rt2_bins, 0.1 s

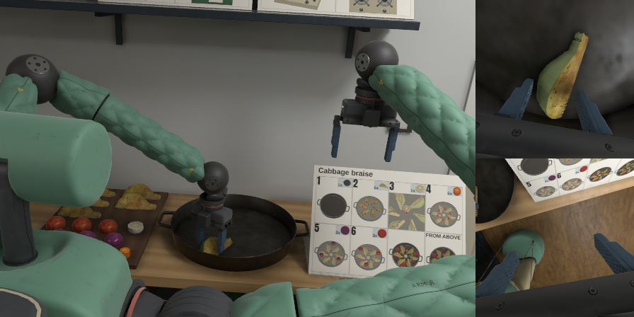R 530 -547 379, 0 0 -100, 0 -100 0, 110. L 639 -192 32, 0 0 -100, -47 -89 0, 62. Camera -409 -330 705, 93 6 -36, 9 -99 5

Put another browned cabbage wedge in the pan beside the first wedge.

0 128 128 128 128 128 128 0 129 134 143 128 128 126 112
